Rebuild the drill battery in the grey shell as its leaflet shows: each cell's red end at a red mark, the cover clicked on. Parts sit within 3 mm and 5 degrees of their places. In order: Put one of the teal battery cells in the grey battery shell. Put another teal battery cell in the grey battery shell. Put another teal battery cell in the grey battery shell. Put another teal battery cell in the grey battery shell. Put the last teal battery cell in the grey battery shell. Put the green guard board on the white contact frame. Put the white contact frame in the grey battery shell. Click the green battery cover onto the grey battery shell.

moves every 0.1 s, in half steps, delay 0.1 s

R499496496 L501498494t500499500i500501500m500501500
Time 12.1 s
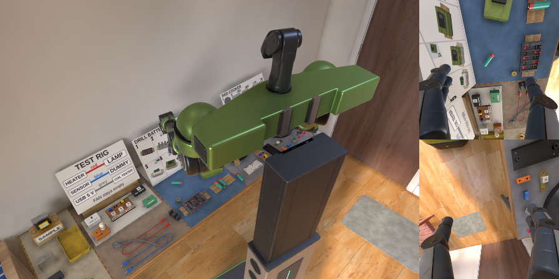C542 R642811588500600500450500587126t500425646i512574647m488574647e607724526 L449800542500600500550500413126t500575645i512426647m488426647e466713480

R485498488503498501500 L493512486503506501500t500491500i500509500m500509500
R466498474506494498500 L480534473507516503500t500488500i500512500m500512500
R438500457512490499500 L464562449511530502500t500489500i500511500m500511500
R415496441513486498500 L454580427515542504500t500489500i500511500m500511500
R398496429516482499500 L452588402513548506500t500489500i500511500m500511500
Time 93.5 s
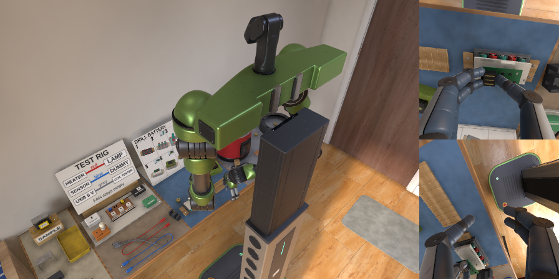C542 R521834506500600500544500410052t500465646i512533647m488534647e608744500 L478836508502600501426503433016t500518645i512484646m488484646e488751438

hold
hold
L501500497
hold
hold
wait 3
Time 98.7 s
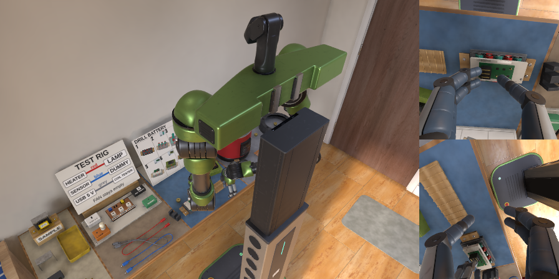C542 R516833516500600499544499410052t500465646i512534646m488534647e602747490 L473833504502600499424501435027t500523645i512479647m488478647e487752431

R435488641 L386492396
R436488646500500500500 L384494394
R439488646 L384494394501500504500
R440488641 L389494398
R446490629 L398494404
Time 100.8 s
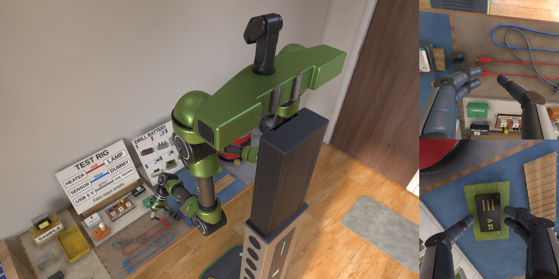C542 R495839564501600498544498410052t500465646i512534646m488534647e566752499 L432830468500600500424500434027t500523645i512479647m488478647e495751412

hold
hold
Rt500504500i500496500m500495500
Rt500505500i500495500m500494500
hold
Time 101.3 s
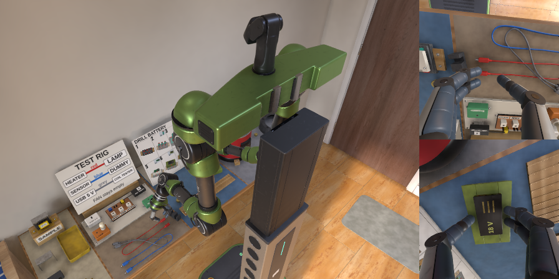C542 R495840564500600499544499410048t500467646i512532647m488531647e565752499 L432830468500600500424500434027t500523645i512479647m488478647e495751412

Rt500505500i500499500m500499500
Rt500505500
Rt500505500
Rt500505500
Rt500505500
Rt500505500
Rt500505500
Rt500504499i500497500m500496499
Rt500511496i500490498m500489497
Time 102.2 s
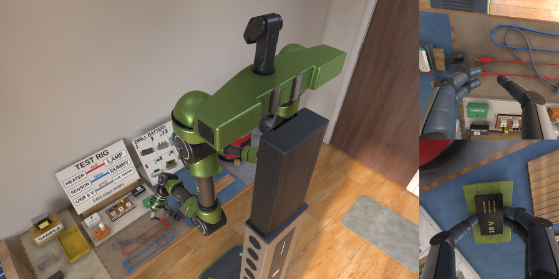C542 R495840564500600499544499410042t500473646i512532647m488531647e565752499 L432830468500600500424500434027t500523645i512479647m488478647e495751412

Rt500519493i500484496m500483495
Rt500521492i500482495m500482495
R503502498
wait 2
R503474493
R498448482499498498500
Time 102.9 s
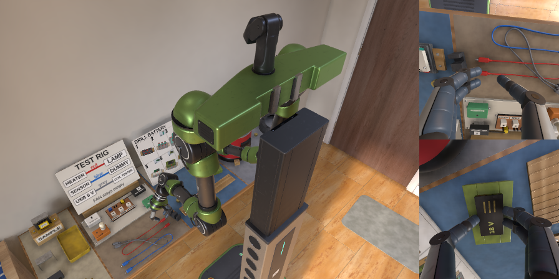C542 R495840564501600498544498410038t500475644i512530646m488530646e566752499 L432830468500600500424500434027t500523645i512479647m488478647e495751412

R482434447500492500500
R468440408500488500500
R460450378498484501500
R454456365498484501500
R453466361498482501500
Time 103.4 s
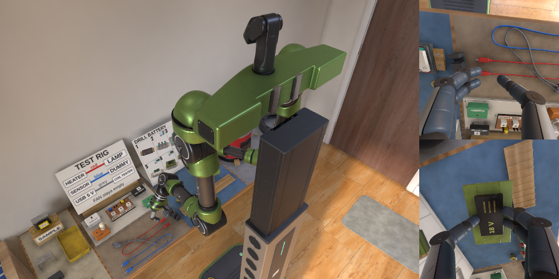C542 R488827545501600499551498414038t500475644i512530646m488530646e573752494 L432830468500600500424500434027t500523645i512479647m488478647e495751412

R451474357500482500500
R451484357498482501500
R452490359498482501500
R458494375498484501500
R465500393498488501500
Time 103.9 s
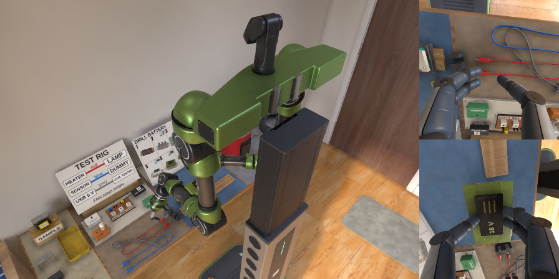C542 R478824515501600500562499422038t500475644i512530646m488530646e573752495 L432830468500600500424500434027t500523645i512479647m488478647e495751412

R476512427498492501500
R486520457
R495518482
hold
hold
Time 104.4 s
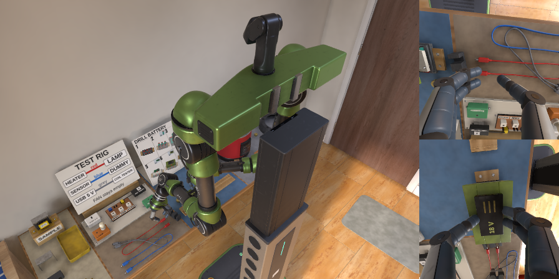C542 R474827505500600499565499424038t500475644i512530646m488530646e570752495 L432830468500600500424500434027t500523645i512479647m488478647e495751412

hold
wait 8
R502502499500496500500
R502506499
R502520499499496498500
R502532499
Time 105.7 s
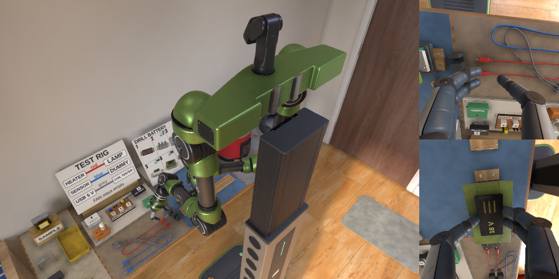C542 R474828505500600499566499425038t500475644i512530646m488530646e569752495 L432830468500600500424500434027t500523645i512479647m488478647e495751412

R500538500
R500536500
R501528497
R503520498
R503514498
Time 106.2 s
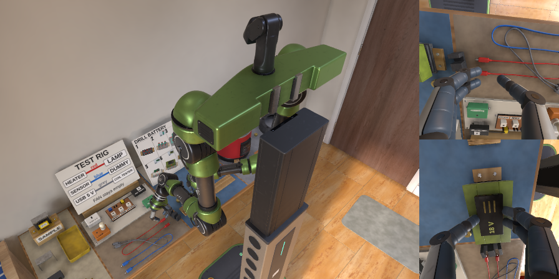C542 R474836505501600498567498426038t500475644i512530646m488530646e567752495 L432830468500600500424500434027t500523645i512479647m488478647e495751412

R502510499
R502512499
R502512499
R502514499
R502516499
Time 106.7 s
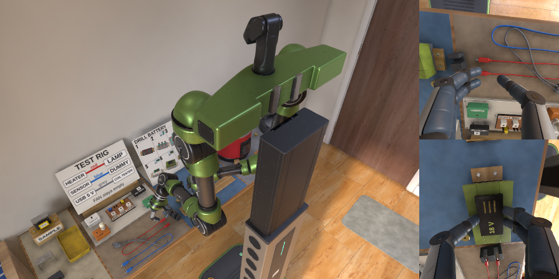C542 R474838505501600498567498426038t500475644i512530646m488530646e566752495 L432830468500600500424500434027t500523645i512479647m488478647e495751412

hold
R502516499
hold
hold
R503504498
R503494498
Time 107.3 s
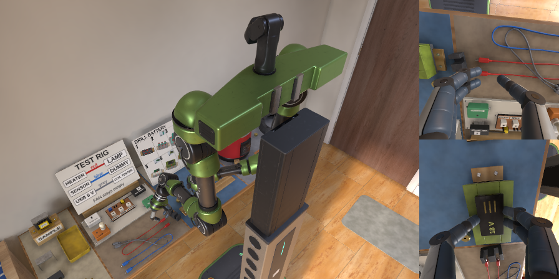C542 R474838505501600498567498426038t500475644i512530646m488530646e566752495 L433830468500600500424500434027t500523645i512479647m488478647e495751412

R503492498
hold
hold
hold
Rt500511497i500492498m500491498
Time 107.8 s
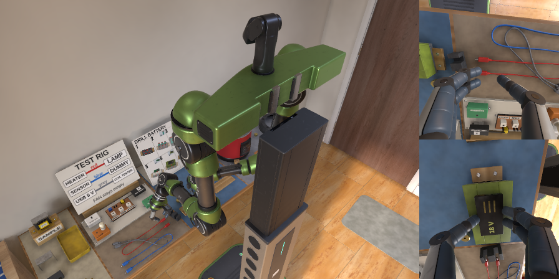C542 R474838505501600498567498426038t500475644i512530646m488530646e566752495 L432830468500600500424500434027t500523645i512479647m488478647e495751412

Rt500501500i500501500m500501500
Rt500499500i500502500m500502500
Rt500498500i500503500m500503500
Rt500498499i500503500m500503500
hold
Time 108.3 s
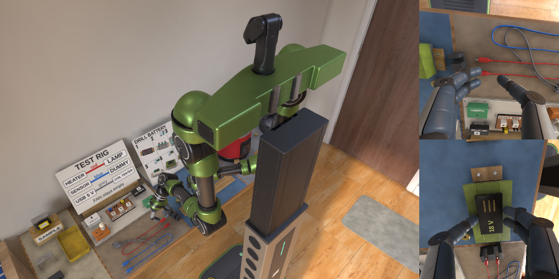C542 R474837505501600498567498426044t500472645i512533646m488533646e567752495 L432830468500600500424500434027t500523645i512479647m488478647e495751412

Ri500499500m500499500
Rt500497500i500499500m500499500
Rt500496501
Rt500496501
Rt500497501
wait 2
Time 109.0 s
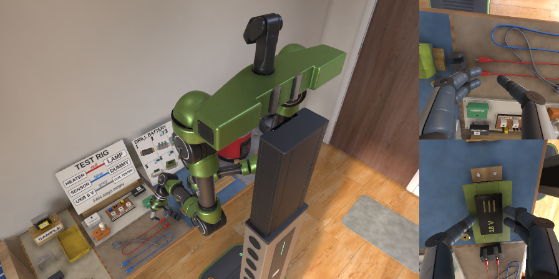C542 R474837505501600498567498426049t500466645i512533646m488533646e567752495 L432830468500600500424500434027t500523645i512479647m488478647e495751412

R504472502
R509444506
R526420521
R542414535
R547426538
R540444531
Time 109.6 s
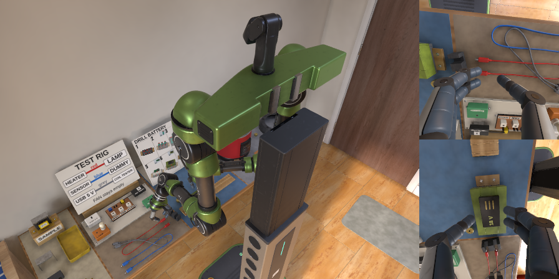C542 R478824509501600498567498426050t500466645i512533646m488533646e576752495 L432830468500600500424500434027t500523645i512479647m488478647e495751412

R525468519
hold
hold
hold
hold
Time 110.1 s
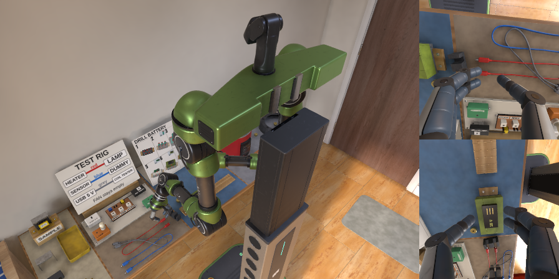C542 R482818513501600498567498426050t500466645i512533646m488533646e579752494 L432830468500600500424500434027t500523645i512479647m488478647e495751412

hold
hold
hold
hold
hold
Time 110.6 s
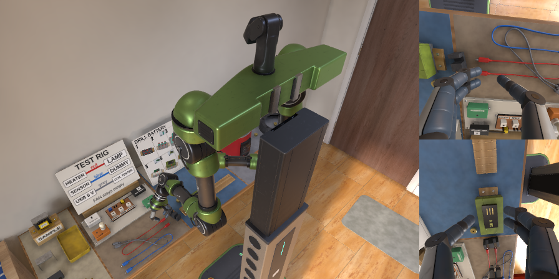C542 R482818513501600498567498426050t500466645i512533646m488533646e579752494 L432830468500600500424500434027t500523645i512479647m488478647e495751412

hold
hold
hold
hold
hold
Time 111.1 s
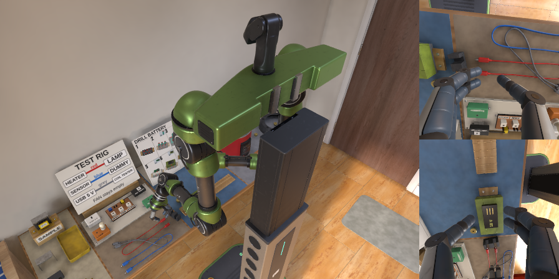C542 R482818513501600498567498426050t500466645i512533646m488533646e579752494 L432830468500600500424500434027t500523645i512479647m488478647e495751412

done
